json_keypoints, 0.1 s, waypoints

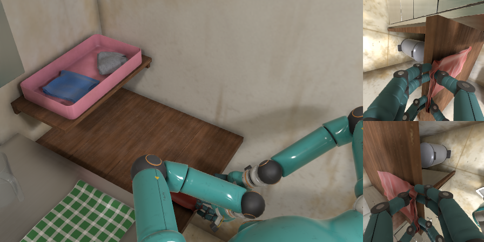R 455 -36 820, 41 50 -76, -57 -51 -65, 0, tips 0 -24 143, 12 -9 142, -12 -9 142. L 392 34 823, 53 37 -76, 56 51 65, 0, tips 0 23 144, 12 8 143, -12 8 142. Base. Camera -220 314 1848, 70 -23 -68, -29 -96 2
{"right": {"points": [405.3, -96.6, 911.6, 460.5, -31.2, 826.8, 449.2, -41.5, 813.9], "thumb": [0.0, -24.1, 143.3], "index": [11.5, -9.5, 141.6], "middle": [-11.5, -8.8, 141.9]}, "left": {"points": [327.8, -10.0, 914.5, 397.6, 39.4, 829.8, 386.3, 29.2, 816.8], "thumb": [0.0, 23.2, 143.7], "index": [11.5, 7.7, 142.8], "middle": [-11.5, 8.3, 142.4]}, "base": [0.0, 0.0, 0.000]}

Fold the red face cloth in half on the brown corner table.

{"right": {"points": [405.6, -95.3, 913.1, 461.7, -30.7, 828.4, 450.3, -40.9, 815.5], "thumb": [0.0, -18.3, 141.6], "index": [11.5, -11.0, 140.7], "middle": [-11.5, -10.7, 140.6]}, "left": {"points": [329.2, -9.5, 915.9, 398.7, 39.7, 830.9, 387.4, 29.4, 818.0], "thumb": [0.0, 13.9, 140.7], "index": [11.5, 11.3, 140.8], "middle": [-11.5, 10.8, 140.9]}, "base": [0.2, 0.1, 0.000]}
